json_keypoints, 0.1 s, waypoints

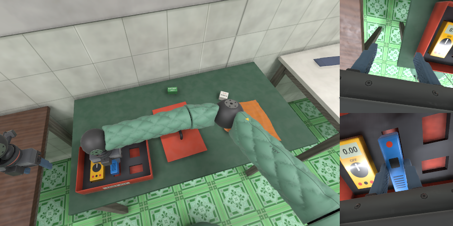R 597 334 68, 0 0 -100, -5 -100 0, 29. L 603 584 170, 0 0 -100, -6 -100 0, 69. Base. Camera 305 137 801, 53 -12 -84, -26 -97 -3
{"right": {"points": [597.4, 334.0, 188.1, 598.2, 358.5, 68.1, 596.0, 309.6, 68.1]}, "left": {"points": [603.5, 584.3, 290.4, 600.9, 539.4, 170.5, 605.9, 628.6, 170.3]}, "base": [0.0, 0.0, 0.000]}

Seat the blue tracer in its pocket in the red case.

{"right": {"points": [597.4, 334.0, 168.1, 597.6, 344.2, 48.1, 596.7, 324.0, 48.1]}, "left": {"points": [603.1, 584.1, 290.2, 601.6, 539.2, 170.2, 605.7, 628.4, 170.1]}, "base": [0.1, 0.0, 0.000]}
